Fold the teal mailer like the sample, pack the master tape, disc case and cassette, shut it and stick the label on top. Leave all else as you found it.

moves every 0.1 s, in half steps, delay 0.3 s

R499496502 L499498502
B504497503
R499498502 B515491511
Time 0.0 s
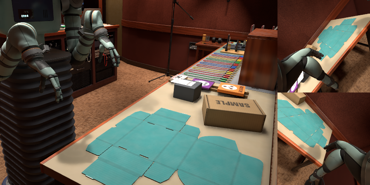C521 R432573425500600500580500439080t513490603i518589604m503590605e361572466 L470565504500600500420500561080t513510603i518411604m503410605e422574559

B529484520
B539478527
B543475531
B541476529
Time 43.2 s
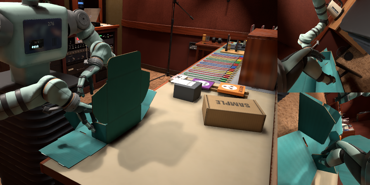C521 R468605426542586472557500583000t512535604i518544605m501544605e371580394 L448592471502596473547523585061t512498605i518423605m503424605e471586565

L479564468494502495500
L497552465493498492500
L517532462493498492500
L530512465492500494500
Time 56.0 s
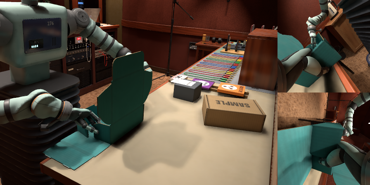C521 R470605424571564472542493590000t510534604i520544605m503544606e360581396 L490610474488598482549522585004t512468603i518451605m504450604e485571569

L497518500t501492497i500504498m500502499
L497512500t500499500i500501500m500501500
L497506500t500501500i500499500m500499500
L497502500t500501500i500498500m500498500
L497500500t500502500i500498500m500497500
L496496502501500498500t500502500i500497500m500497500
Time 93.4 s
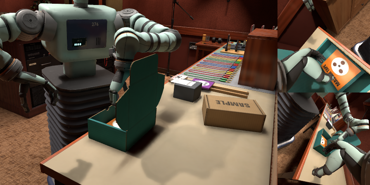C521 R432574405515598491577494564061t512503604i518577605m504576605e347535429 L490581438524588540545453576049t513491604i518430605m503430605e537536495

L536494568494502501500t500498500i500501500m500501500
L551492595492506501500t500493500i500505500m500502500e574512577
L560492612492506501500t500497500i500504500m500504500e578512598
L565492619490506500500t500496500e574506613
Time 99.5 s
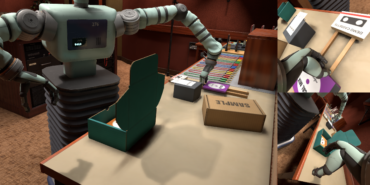C521 R433574405515598491577494564061t512503604i518577605m504576605e348535429 L605607574523592533561460568019t512477604i518445605m503445605e558510587

L512450419521480483500m501505499
L518470398527474478500m501505499
L519480396527476478500
L517484412522478482500
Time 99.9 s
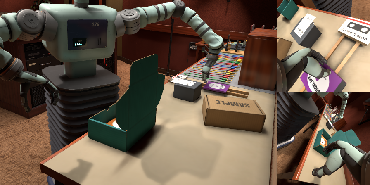C521 R432573405515598491577494564061t512503604i518577605m504576605e347535429 L606596567526587541554451569021t512477604i518445605m503441606e557506588

L509486439515484487500
L505490464509490492500
L501492486504496495500
L497496498
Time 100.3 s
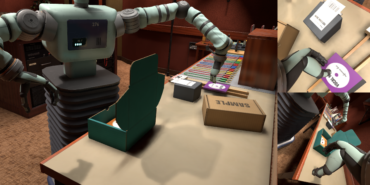C521 R433574405515598491577494564061t512503604i518577605m504576605e347535429 L611592546529574561534432565019t512477604i518445605m504444605e562508576

hold
L499498502
L499502502t500503500i500497500m500497500
L495522509500506500500t500504500i500496500m500496500
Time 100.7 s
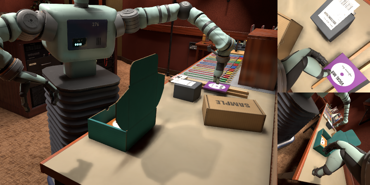C521 R432573405515598491577494564061t512503604i518577605m504576605e347535429 L611591543529571564530429564019t512477604i518445605m504444605e563508574

L491544515500510500500
L491556515500510500500
L495558516498508499500
L501550516498506499500
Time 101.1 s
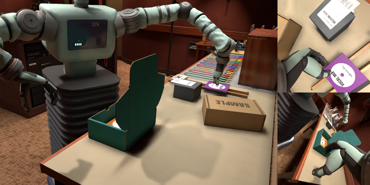C521 R432574405515598491577494564061t512503604i518577605m504576605e347535429 L611595544531571563532429563025t512479604i518442605m504441605e563510574

L505534516
L510516520
L512502524
L512500527
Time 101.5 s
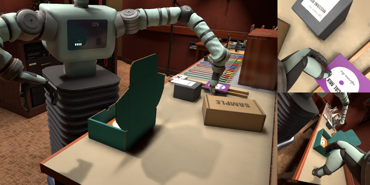C521 R432574405515598491577494564061t512503604i518577605m504576605e347535429 L610607547535571562535429561027t512480604i518441605m504440605e564515572

L512500524m499497501
L508500516
hold
Lm500496501
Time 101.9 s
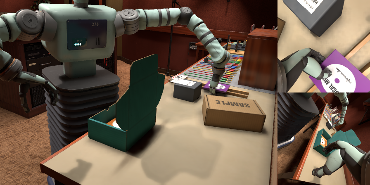C521 R432574405515598491577494564061t512503604i518577605m504576605e347535429 L613608552535571561535430562026t512480604i518441605m504443605e564515574

hold
Lt501498500i500503500m500500501
L502494507t501495500i500505500m500503501
L504488508503502500500i500505500m500504500
L504482505504502498500t500496500i500506500m500505500
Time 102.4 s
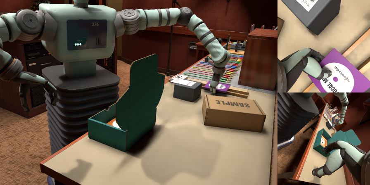C521 R432574405515598491577494564061t512503604i518577605m504576605e347535429 L613608553535571561535430562026t512480604i518441605m503443605e564515574

L500476503505502496500t500496500i500506500m500505500
L498474503506500495500i500506500m500505500
L498474503506500495500t500496500i500506500m500505500
L500474503507500498500t500496500i500507500m500506500
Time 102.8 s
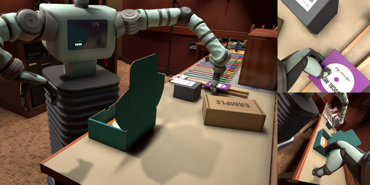C521 R433573405515598491577494564061t512503604i518577605m504576605e347535429 L614606554536570562535429560017t513476604i518446606m503446605e564514575

L502474504507500498500t500501500i500507500m500504500
L501476506t500494498i499505497m500502498
L501478506t501485495i499508496m500503498
L502480507t502478492i499510494m500504497
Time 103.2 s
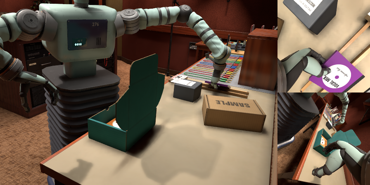C521 R432574405515598491577494564061t512503604i518577605m504576605e347535429 L615601554538566565534425557009t513473605i518452606m503452606e563512576

L501484508t502481493
L501486508t502481493i499512495m501506497
L502488507t502482493
L502484507
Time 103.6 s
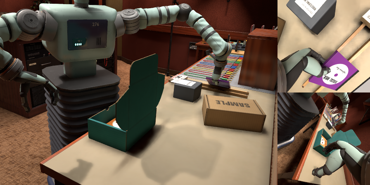C521 R432573405515598491577494564061t512503604i518577605m504576605e347535429 L615596555539564566533424555005t513471604i518454605m503453605e562510578

L502476507
L503466510
L503456510
L501450506
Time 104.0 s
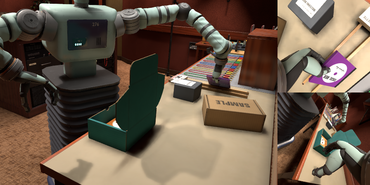C521 R433574405515598491577494564061t512503604i518577605m504576605e347535429 L616594557539565566533424555005t513472604i517454605m504453605e561509579

L499446504
L499446502
L499452502
L497470500
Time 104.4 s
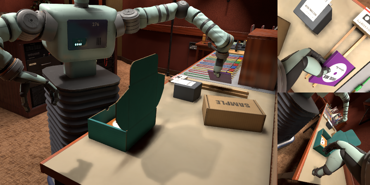C521 R432573405515598491577494564061t512503604i518577605m504576605e347535429 L617585558539565566533424556005t513472604i517454605m504453605e559506583

hold
Lm500505498
hold
L496494499
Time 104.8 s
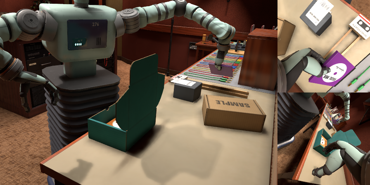C521 R432574405515598491577494564061t512503604i518577605m504576605e347535429 L617577558539565566533424556005t513472604i517454605m504453605e558505584

L481484493
L460474479
L432476460
L408482442
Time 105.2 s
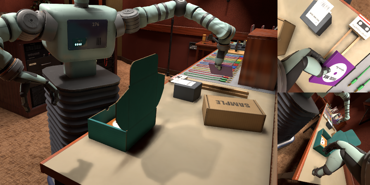C521 R433574405515598491577494564061t512503604i518577605m504576605e347535429 L616576558539564566533424555005t513472604i517454605m504453605e558504585

L395488434
L390492430
L388492426500500500500
L388492426e515492461
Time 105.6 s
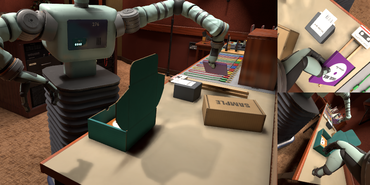C521 R432573405515598491577494564061t512503604i518577605m504576605e347535429 L600573548539564566533423555005t513471604i517454605m504453605e556503588

L387492428
L387490428
L387490428
L385492426
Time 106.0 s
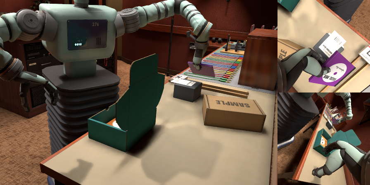C521 R432574405515598491577494564061t512503604i518577605m504576605e347535429 L579572534540564566532423555005t513471604i517454605m504453605e558502583

L387492428
L388492426
L388492426
L388492426497500500500
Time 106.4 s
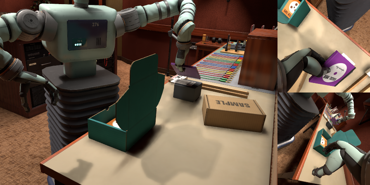C521 R432574405515598491577494564061t512503604i518577605m504576605e347535429 L552570515540564566532423555005t513471604i517454605m504453605e563499561

L393494420
L399494412
L411496403
L419500395
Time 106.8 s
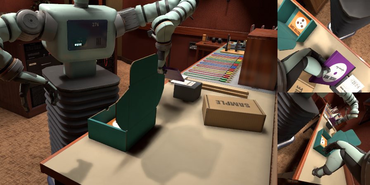C521 R432574405515598491577494564061t512503604i518577605m504576605e347535429 L528569498540564565532423555005t513471604i517454605m504453605e559497533

L426500390
L429500389
L430500388
L432500389
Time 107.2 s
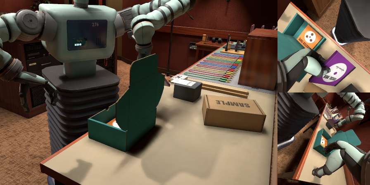C521 R432574405515598491577494564061t512503604i518577605m504576605e347535429 L509569476540564566532423555005t513471604i517454605m504453605e545497507

L435502391
L439502400
L450500421
L464498445498500499500
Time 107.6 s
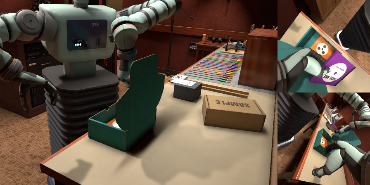C521 R432574405515598491577494564061t512503604i518577605m504576605e347535429 L494569451540564566532423555005t513471604i517454605m504453605e525503489

L481498473
hold
Lt502481492m500504498
hold
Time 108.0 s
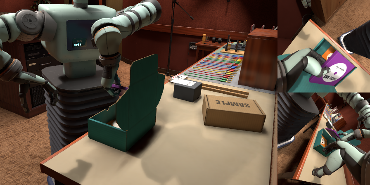C521 R432574405515598491577494564061t512503604i518577605m504576605e347535429 L485569435540563566532423555005t513471604i517454605m504453605e509509481

hold
hold
L500498503
hold
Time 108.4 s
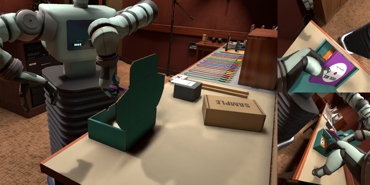C521 R432574405515598491577494564061t512503604i518577605m504576605e347535429 L485570434540564566532423556005t513471604i517454605m504453605e509509481

L502496504
hold
hold
hold
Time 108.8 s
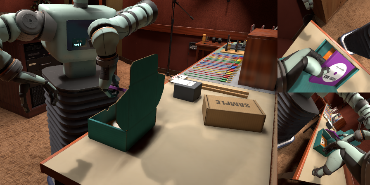C521 R432574405515598491577494564061t512503604i518577605m504576605e347535429 L485570434540564566532423556005t513471604i517454605m504453605e509509481

L509518502
L517540501
L516560502498500499500
L509572505
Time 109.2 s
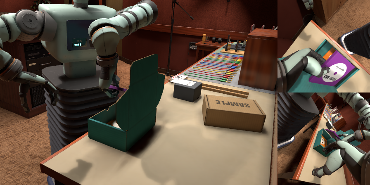C521 R432574405515598491577494564061t512503604i518577605m504576605e347535429 L485571434540564566532423556005t513471604i517454605m504453605e510510481

L507564508
L504548511
L504530511
L505516509
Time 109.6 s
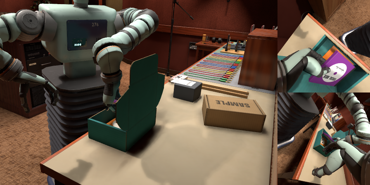C521 R432574405515598491577494564061t512503604i518577605m504576605e347535429 L488586434540564566531423556005t513471604i517454605m504453605e511519481

L502506507
hold
hold
hold
